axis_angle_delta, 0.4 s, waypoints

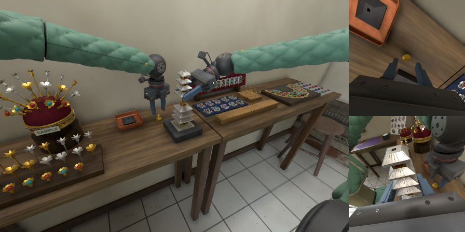R 613 -297 986, -1 91 -42, 100 1 0, 53. L 733 -234 861, 0 0 -100, 33 -94 0, 46. Camera 141 -43 1237, 75 -35 -55, -42 -91 0

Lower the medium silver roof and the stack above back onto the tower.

right position: 0.0 0.0 -3.5; rotation: -0.06 0.79 -0.62 0.2; gripper: 4.3
left position: 0.0 0.0 0.0; rotation: 0.00 0.00 1.00 37.7
